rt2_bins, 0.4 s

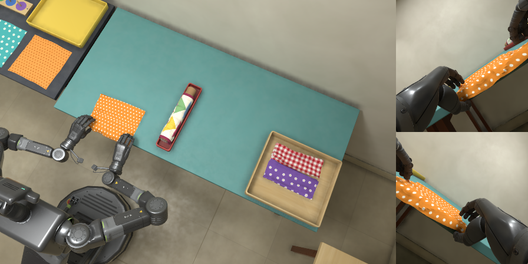R 528 -113 8, 74 12 -66, 65 10 75, 44, tips 15 18 124, 21 77 125, 4 77 125, -13 75 122, -28 77 109. L 530 96 0, 79 -10 -60, -60 7 -80, 46, tips 15 -16 124, 21 -77 125, 4 -78 125, -13 -78 122, -28 -80 109. Base. Camera 302 -620 1626, 25 11 -96, 43 -90 1

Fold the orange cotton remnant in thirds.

0 124 128 133 128 127 128 159 128 129 129 128 124 128 128 125 128 128 126 128 128 126 128 124 129 135 129 132 127 147 128 125 128 128 130 128 128 128 128 128 133 128 128 133 128 128 128 128
